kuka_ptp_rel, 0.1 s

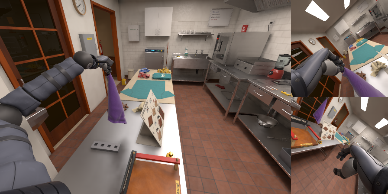R joints 1 44 22 117 93 -77 -38, 449 -298 286, 25 34 -91, 55 72 42, 34, tips 15 22 125, 24 71 126, 6 72 125, -10 40 66, -21 39 60. L joints 133 86 -109 91 51 -53 40, 568 631 528, 50 28 -82, -71 -40 -58, 0, tips 14 -40 125, 24 -49 125, 6 -50 126, -10 -43 56, -22 -42 51. Torso joints 800. Base. Head 35 28. Camera 125 52 720, 72 51 -47, 57 -82 0

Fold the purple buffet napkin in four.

; hold
